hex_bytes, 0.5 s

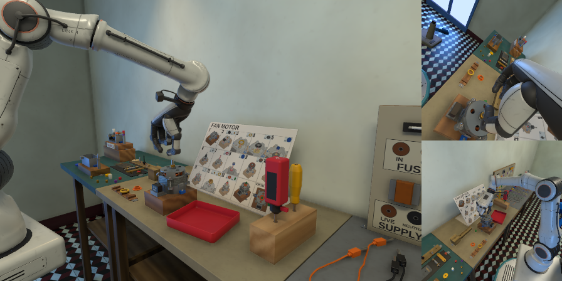R -160 194 846, -2 100 3, -68 -3 73, 20, tips 24 37 155, 24 96 156, 8 62 105, -14 57 94, -30 55 85. Base. Camera 366, 0 17 99, 100 1 0

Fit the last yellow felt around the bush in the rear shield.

9FDC62AB5800800800DA1800800800800800800800800800800800800800800800800800800
